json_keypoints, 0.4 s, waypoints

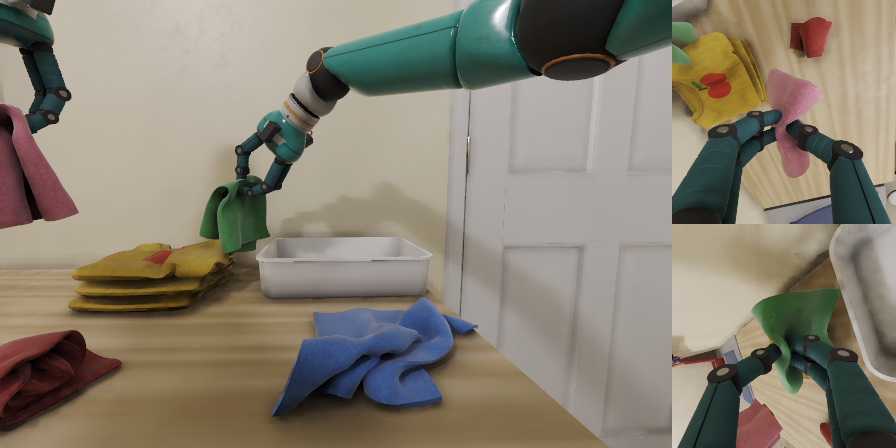R 712 165 971, 34 66 -67, -22 -64 -74, 3, tips 0 -10 144, 12 9 145, -12 11 146. L 519 367 1035, 1 -1 -100, -94 34 -1, 4, tips 0 11 143, 12 -10 145, -12 -11 146. Base. Head 0 6. Camera 185 0 951, 99 0 -10, 0 -100 0
{"right": {"points": [671.6, 85.3, 1051.0, 714.7, 171.9, 979.1, 709.6, 157.2, 962.0], "thumb": [0.0, -10.3, 144.3], "index": [11.5, 9.0, 145.4], "middle": [-11.5, 10.7, 145.7]}, "left": {"points": [518.2, 367.8, 1154.7, 508.0, 371.1, 1034.6, 530.5, 363.0, 1034.8], "thumb": [0.0, 10.7, 143.3], "index": [11.5, -10.0, 144.9], "middle": [-11.5, -10.7, 145.8]}, "base": [0.0, 0.0, 0.000], "head": [0.002, 0.101]}

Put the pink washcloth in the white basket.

{"right": {"points": [676.2, 86.6, 1023.9, 718.8, 172.7, 951.3, 714.4, 160.0, 936.5], "thumb": [0.0, 3.1, 137.4], "index": [11.5, -0.8, 141.3], "middle": [-11.5, -0.9, 140.8]}, "left": {"points": [518.1, 367.4, 1155.1, 509.7, 370.0, 1035.0, 528.5, 363.3, 1035.2], "thumb": [0.0, -0.8, 137.6], "index": [11.5, -1.1, 141.0], "middle": [-11.5, 0.3, 141.5]}, "base": [-0.2, 0.0, 0.001]}
